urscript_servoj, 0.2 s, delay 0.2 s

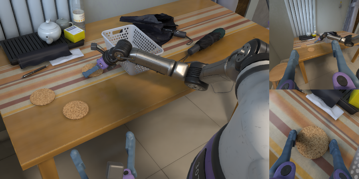R joints 22 38 -3 78 -152 55 12, 625 -542 766, 69 -19 -70, -27 -96 0, 100. L joints 14 19 -7 143 -111 66 -1, 383 72 1059, 43 -90 -7, -87 -43 22, 100. Torso joints 170. Camera 278 376 1506, 12 -74 -67, -98 -20 5
servoj([0.3784, 0.6607, -0.0553, 1.3538, -2.6568, 0.9556, 0.2165]) # right
rq_move(0) # right
servoj([0.2501, 0.3258, -0.1298, 2.4875, -1.9420, 1.1489, -0.0219]) # left
rq_move(0) # left
set_torso([0.170])

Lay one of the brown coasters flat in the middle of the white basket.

servoj([0.3884, 0.6560, -0.0608, 1.3347, -2.6578, 0.9457, 0.2106]) # right
rq_move(38) # right
servoj([0.2524, 0.3252, -0.1314, 2.4857, -1.9429, 1.1494, -0.0211]) # left
